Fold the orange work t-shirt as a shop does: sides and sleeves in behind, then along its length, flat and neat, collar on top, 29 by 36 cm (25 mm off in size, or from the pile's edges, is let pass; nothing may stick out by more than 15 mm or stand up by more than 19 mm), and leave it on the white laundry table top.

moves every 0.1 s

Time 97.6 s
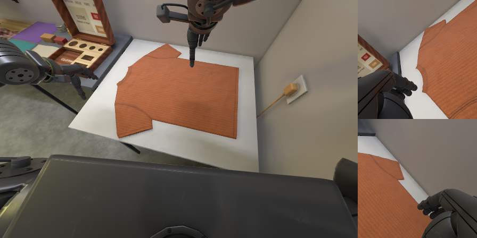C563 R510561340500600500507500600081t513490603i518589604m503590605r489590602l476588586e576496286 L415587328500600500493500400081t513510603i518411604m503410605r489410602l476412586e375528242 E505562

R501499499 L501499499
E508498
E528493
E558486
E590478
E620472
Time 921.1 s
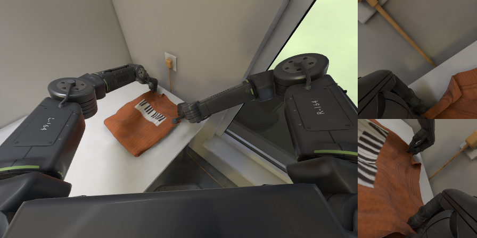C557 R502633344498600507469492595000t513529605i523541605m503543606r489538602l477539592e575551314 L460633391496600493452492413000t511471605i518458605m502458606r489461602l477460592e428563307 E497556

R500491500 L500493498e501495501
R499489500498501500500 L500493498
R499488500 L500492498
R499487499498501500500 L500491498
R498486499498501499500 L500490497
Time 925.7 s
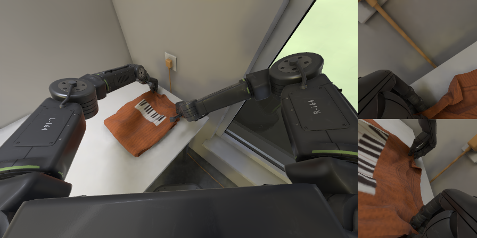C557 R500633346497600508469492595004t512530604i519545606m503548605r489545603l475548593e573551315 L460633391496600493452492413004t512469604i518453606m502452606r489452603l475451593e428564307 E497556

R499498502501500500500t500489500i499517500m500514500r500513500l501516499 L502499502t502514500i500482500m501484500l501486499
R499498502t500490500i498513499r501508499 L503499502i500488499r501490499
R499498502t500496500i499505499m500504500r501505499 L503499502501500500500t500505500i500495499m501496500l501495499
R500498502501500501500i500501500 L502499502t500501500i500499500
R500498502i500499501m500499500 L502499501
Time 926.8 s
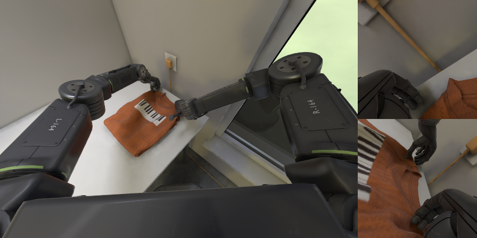C557 R499632349497599510469490594026t513520604i518558605m503558605r490559602l476560592e572551315 L462634394497600495452494412031t513482605i518439606m503439605r489439602l477438592e432566308 E497556

R500495499500501500500 L501493498
R501491499499501500500 L501488498
R501487499498502499500 L500483498500501499500e497488501
R501485498498502499500 L500481497e495486500
R500482499498502499500 L499478497e494486501
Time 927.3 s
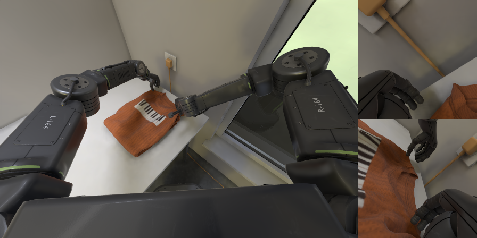C557 R499628348498600508471492595026t513520604i518558605m503558605r490559602l476560592e572548315 L462628394498600495452495413031t513482605i518439606m503439605r489439602l477438592e430562308 E497556

R500481498498503499500 L500477497
R501480498497503499500e497482499 L499477496
R501480497496504499500 L497476496499499501500
R500479497495506499500 L495476493497499502500
R499478495493509499500 L492475491496499502500
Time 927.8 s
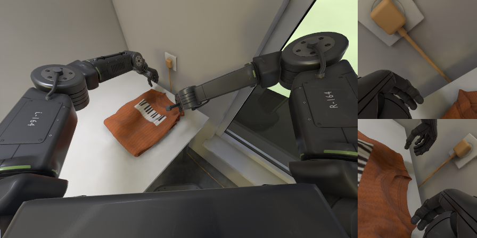C557 R499620348499600502477498597026t513520604i518558605m503558605r490559602l476560592e572540314 L461618393497600493453492412031t513482605i518439606m503439605r489439602l477437592e426555308 E497556

R498478492491510499500 L489475487496499502500
R497477489490511499500 L486475485496499502500
R495477487490511499500 L483475483496499503500
R494478485490511499500 L481475481495498503500
R494478484490511499500 L481476480495498503500
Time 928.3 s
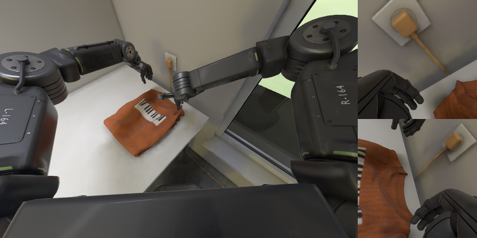C557 R498610342500599488493512599026t513520604i518558605m503558605r490559602l476560592e569534314 L454608386493599487455485412031t513482605i518439606m503439605r489439602l477437592e418546305 E497556

R494479482490511499500 L481477481494499502500
R494479482490512499500e488482497 L481479481493499503500e489484493
R493480482490511500500e486478496 L482479482492499504500e493484494
R494481483490510500500e489481496 L483480483491499505500
R495482483490508501500e492482495 L483481483491499505500
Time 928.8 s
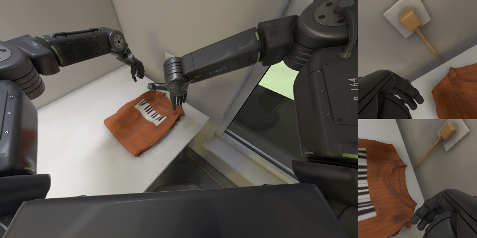C557 R495602335497596474509527596026t513520604i518558605m503558605r490559602l476560592e565526312 L446599378489596476457474413031t513482605i518439606m503439605r489439602l477437592e413538301 E497556

R496483483490507502500e494483494 L483483483490499505500
R496484484490507502500e495484494 L483483483491499504500
R495485484490507502500e495484494 L483484483491499504500
R495486484490506502500e494486495 L484485483491500504500
R495487484491506502500e496489496 L485487484491500504500
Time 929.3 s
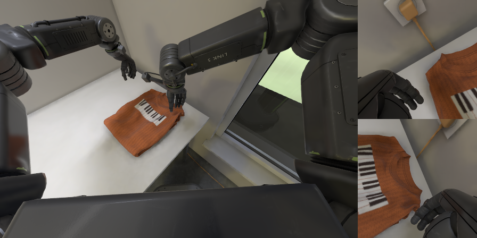C557 R493595328492591460518541590026t513520604i518558605m503558605r490559602l476560592e563519310 L438593371483592464460460417031t513482605i518439606m503439605r489439602l477437592e410534299 E497556

R496488485492505502500 L486488485492500504500
R497490485492505502500 L486490486493499504500
R497491486493504501500 L487491487494499504500
R498492487494504501500e499497498 L489492488494499503500
R497493489495503501500e497495497 L491493490495500503500
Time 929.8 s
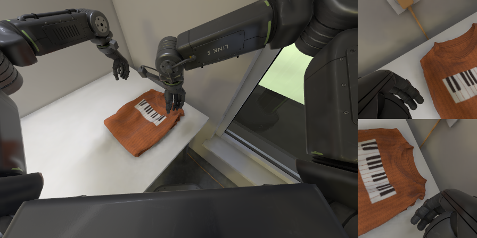C557 R491591321487587452523550583026t513520604i518558605m503558605r490559602l476560592e562516309 L432589365479587454463450422031t513482605i518439606m503439605r489439602l477437592e409532297 E497556

R499495493 L494495493
R500497496498501500500
hold
hold
hold
L501499498
